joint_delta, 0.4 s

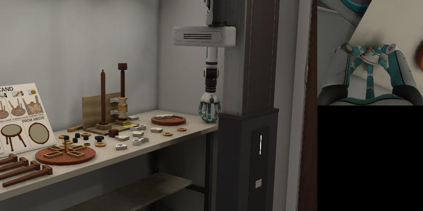R joints 47 76 101 2 3 -36, 343 -301 775, 0 0 -100, 98 -21 0, 45, tips 0 -30 147, 29 -9 147, 18 25 146, -18 25 146, -29 -10 147. Torso joints 912. Camera -1083 1571 1260, 69 -70 -17, -71 -70 1

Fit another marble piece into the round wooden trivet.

R500500500502500498485t500508497i490503497m495494498r505493497l510503497
